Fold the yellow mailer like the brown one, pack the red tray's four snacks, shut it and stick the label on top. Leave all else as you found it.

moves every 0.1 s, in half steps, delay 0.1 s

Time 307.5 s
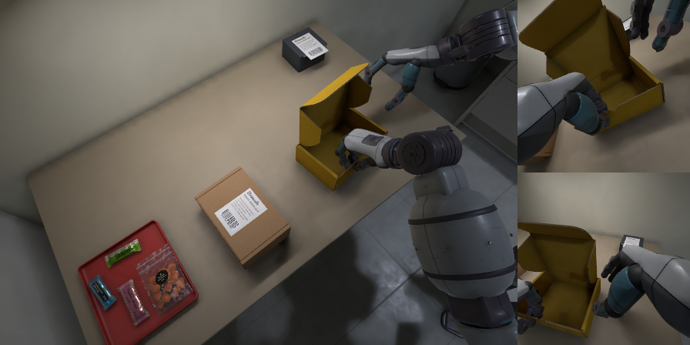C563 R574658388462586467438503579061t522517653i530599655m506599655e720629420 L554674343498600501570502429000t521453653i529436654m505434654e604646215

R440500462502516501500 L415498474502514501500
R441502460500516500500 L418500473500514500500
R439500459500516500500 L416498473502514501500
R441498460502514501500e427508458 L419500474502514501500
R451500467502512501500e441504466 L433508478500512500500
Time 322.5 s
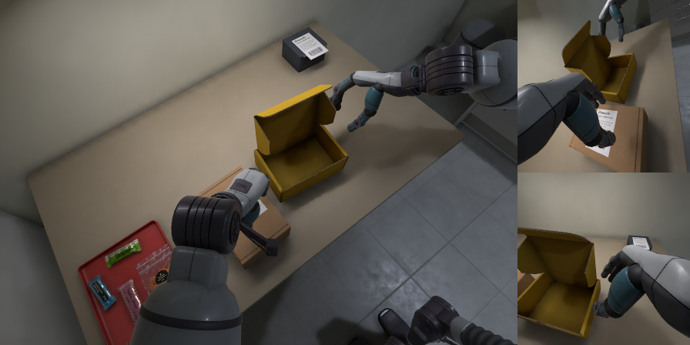C563 R551658373456586476456503590061t522517653i530599655m506599655e701627363 L487657304499600501468500405071t521488653i530397655m506397655e469619169

L403500434498530499500
L403498434500530500500
L403498434500530500500
L403498434498528499500e496480489
L403498434497528501500e494482499
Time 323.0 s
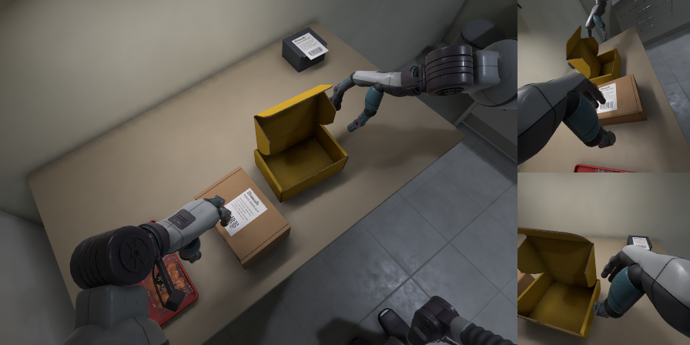C563 R551658373456586476456503590061t522517653i530599655m506599655e701627363 L459656286500600502441501419071t521488653i530397655m506397655e469611159

L402498435497530501500e494490508
L402498435497530501500e493494515
L411508440497528501500
L423522447497524501500
L447546463497518501500
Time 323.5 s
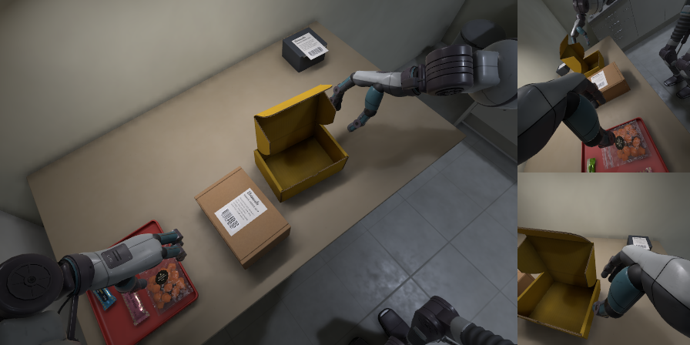C563 R551658373456586476456503590061t522517653i530599655m506599655e701628363 L435656269500600501422501437071t521488653i530397655m506397655e468610162

L472570480
L492570494
L498548499
L500522500499502502500
L501508498
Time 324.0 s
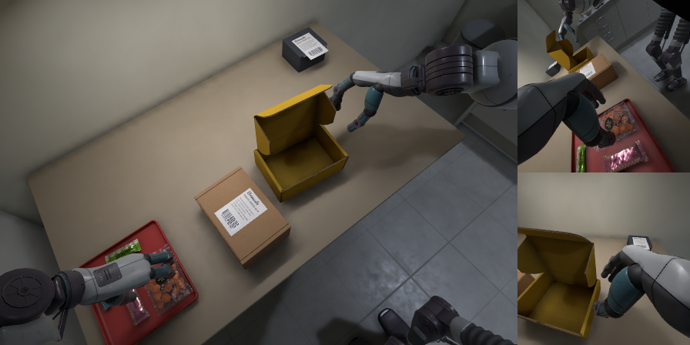C563 R551658373456587476456503590061t522517653i530599655m506599655e701628363 L430669266500600501419501442071t521488653i530397655m506397655e469614164

hold
hold
L500506500
L504530502t500503500i500496500m500496500
L505554502500504500500t500504500i500495500m500495500
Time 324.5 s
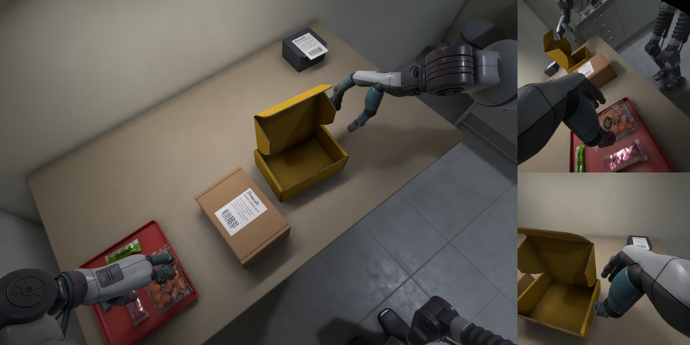C563 R551658373456586476456503590061t522517653i530599655m506599655e701627363 L430671266500600500418500442071t521488653i530396655m506396655e469615164

L505560502
L503546503
L502534501e500504504
L503524499
L500512500
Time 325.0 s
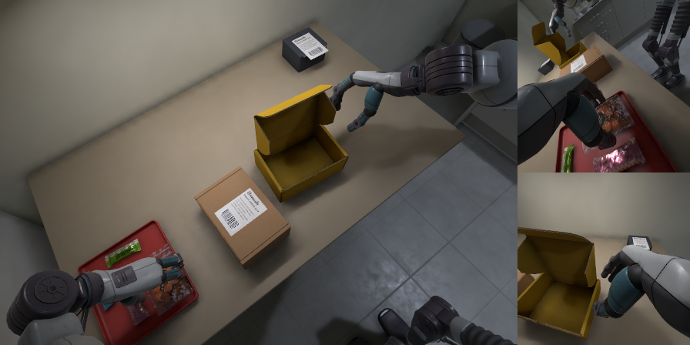C563 R551658373456587476456503590061t522517653i530599655m506599655e701627363 L431683266500600500417500444079t521492653i530392655m506392655e470619166

hold
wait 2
Lt501497500i500502500m500502500
Lt501494500i500505500m500505500
Li500505500
Lt500495500i500505500m500505500
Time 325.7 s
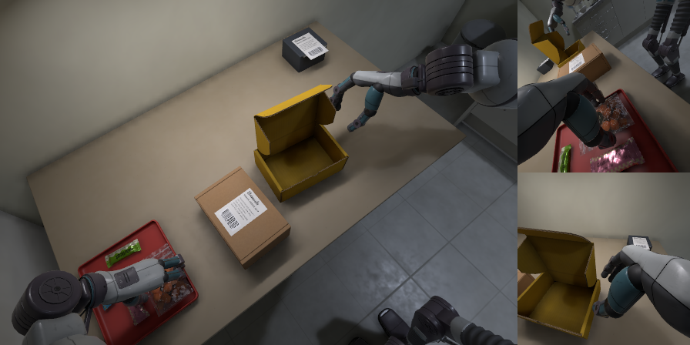C563 R551658373456586476456503590061t522517653i530599655m506599655e701627363 L431684266500600500417500444073t522488653i530395655m506395655e470619166

Lt500496500i500505500m500505500
Lt500496500i500505500m500505500
Lt500496500i500505500m500505500
Lt500496500i500505500m500505500
Lt500496500i500505500m500505500
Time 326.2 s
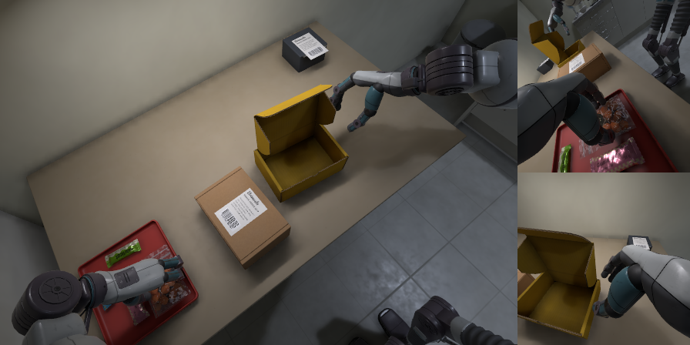C563 R551658373456586476456503590061t522517653i530599655m506599655e701627363 L431684266500600500417500444060t522482653i530401655m506402655e470619166

Lt500496500i500505500m500506500
Lt500496500i500505500m500506500
Lt500496500i500505500m500506500
Lt500496500i500505500m500506500
Lt500496500i500505500m500506500
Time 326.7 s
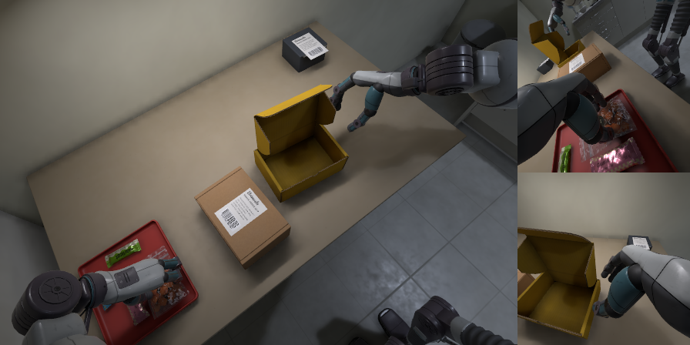C563 R551658373456586476456503590061t522517653i530599655m506599655e701627363 L431684266500600500417500444049t522478653i530408655m506410655e470619166

Lt500495500i500505500m500506500
Lt500495500i500506500m500506499
Lt500495500i500506500m500507499
Lt500494500i500506500
Lt500494500i500507500m500506500
